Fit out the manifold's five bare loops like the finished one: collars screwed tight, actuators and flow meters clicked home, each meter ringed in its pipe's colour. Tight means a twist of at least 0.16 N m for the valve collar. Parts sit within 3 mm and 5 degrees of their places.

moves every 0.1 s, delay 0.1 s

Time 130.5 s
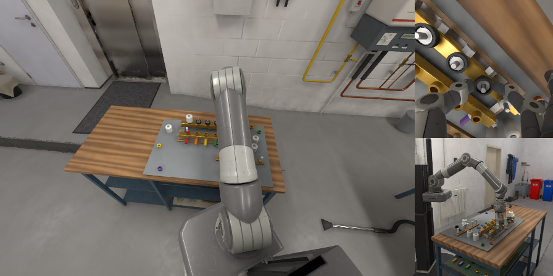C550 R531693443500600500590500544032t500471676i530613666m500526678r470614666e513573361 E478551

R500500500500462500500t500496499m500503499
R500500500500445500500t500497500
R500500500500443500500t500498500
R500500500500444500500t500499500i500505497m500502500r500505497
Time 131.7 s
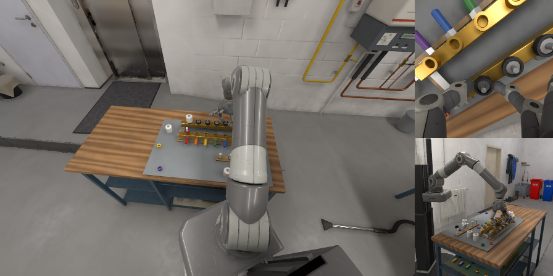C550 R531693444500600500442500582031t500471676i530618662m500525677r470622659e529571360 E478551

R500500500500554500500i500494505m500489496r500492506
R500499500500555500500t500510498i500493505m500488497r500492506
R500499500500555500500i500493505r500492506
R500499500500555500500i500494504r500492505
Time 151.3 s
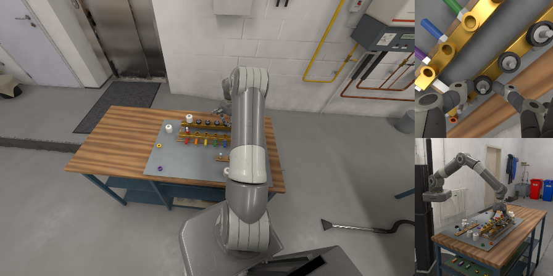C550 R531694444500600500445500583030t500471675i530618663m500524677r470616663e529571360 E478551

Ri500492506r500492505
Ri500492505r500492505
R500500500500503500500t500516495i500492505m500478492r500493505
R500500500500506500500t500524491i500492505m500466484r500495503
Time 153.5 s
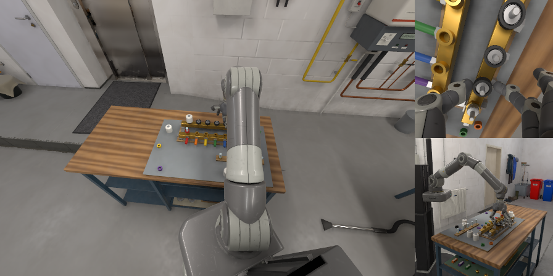C550 R530694444500600500482500598040t500466676i530603672m500530677r470604672e525572360 E478551

R500489498500501500500t500497500i500516489m500504501r500515489
R501480495500503500500i500513491r500511491
R505476477500512500500i500509493m500502500
R510479458500521500500r500504497
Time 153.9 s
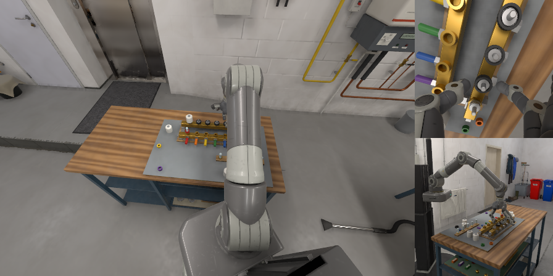C550 R530688441500600500487500599047t500463676i530622659m500534678r470622659e525565355 E478551

R512487446499527500500i500502498
R512496442499530500500e499468469
R512503442499530500500
R513505442499530500500i500503497
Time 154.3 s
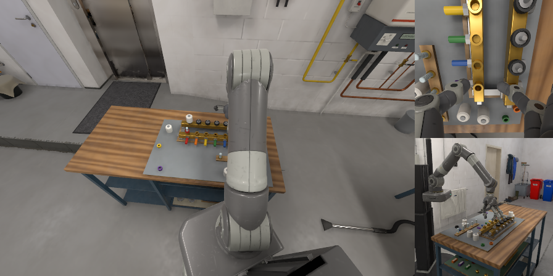C550 R536684418500600501529499596049t500463676i530622659m500535678r470625657e524549341 E478551

R513506441499530501500
R513508441498530501500
R513509442498530500500
R512509442499529500500
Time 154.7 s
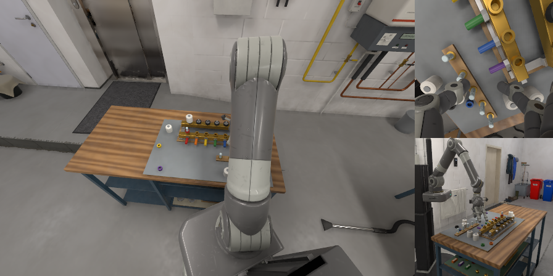C550 R541687392499600500569501572049t500463676i530622659m500535678r470625657e523541330 E478551

R512510442499529500500
R513513443499529500500
R512519446499528501500
R511524452499525501500
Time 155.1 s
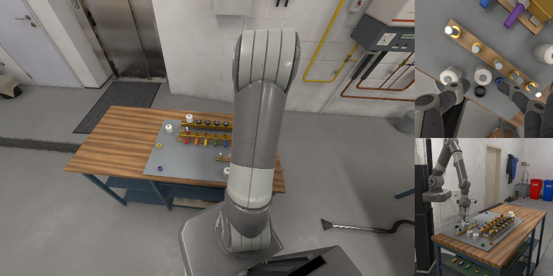C550 R546692366499600500594501534049t500463676i530622659m500535678r470625657e525537323 E478551

R507525469499515500500
R503522488500506499500
R500514498
hold
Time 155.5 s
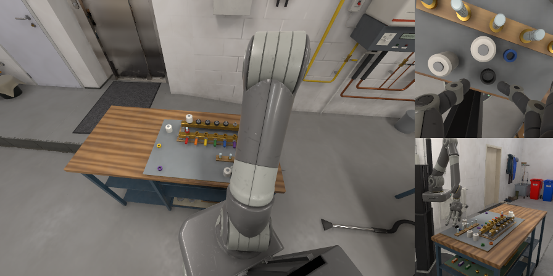C550 R549702355499600500599501514049t500463676i530622659m500535678r470625657e530540328 E478551

hold
hold
R505503501499500501500
R509507502
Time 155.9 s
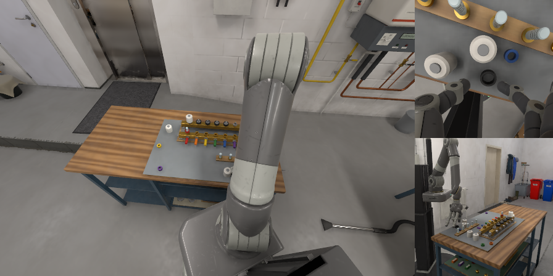C550 R549703355499600500599501515049t500463676i530622659m500535678r470625657e531541329 E478551

R506511502
R501514500i500503498m500499500
R500513499t500504499i500502498m500493498r500499501
R500511500t500503500i500502498m500496500r500500499
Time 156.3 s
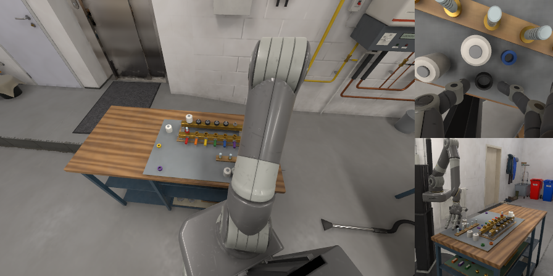C550 R551708355498600499599502515048t500463676i530623658m500534678r470624657e536544334 E478551

Rt500511500m500490500
R499502500500499500500t500503500i500499500m500496500r500500499
Rt500510497i500494505m500484496r500499500
R499502500t500517495i500493506m500473491r500497502
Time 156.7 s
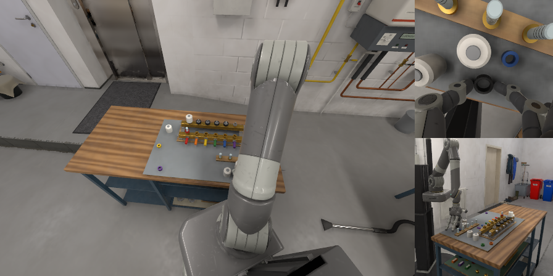C550 R551710356499600499599501515034t500470675i530623658m500527677r470619662e536545336 E478551

R500499500t500518494i500492506m500473490r500495504
R500496500t500518494i500492506r500496503
R500492500t500518494i500492506r500497502
R499488500t500513496i500492505m500482494r500497502
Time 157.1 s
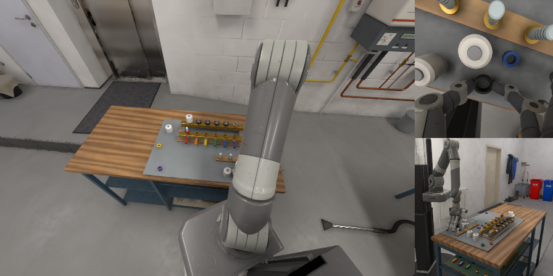C550 R551709355498600499599502515029t500471675i530614666m500524676r470610669e535544334 E478551

R500485500t500507499i500492505m500490498
R500485500i500492505
R500491500t500507498i500492505m500489497
Ri500491504
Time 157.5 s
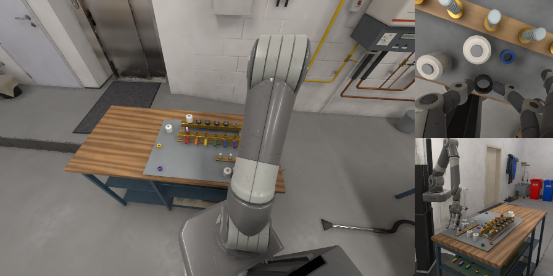C550 R551703356498600500599502515030t500471675i530604672m500525678r470606672e531540329 E478551

hold
Ri500496502
R500498500
R500488501500499500500
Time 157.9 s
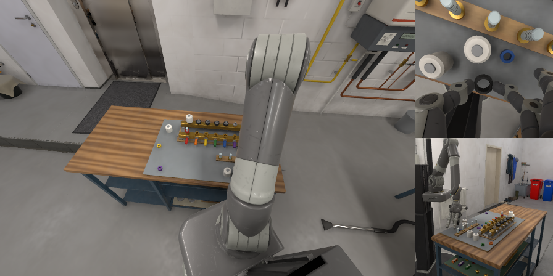C550 R551702356498600499599502515030t500471675i530596676m500525678r470606672e531540329 E478551

R500476506500495500500
R498469523500481500500t500508498i500499500m500487496
R497469544500466500500t500510497m500484494
R497476558500456500500t500512496m500481493
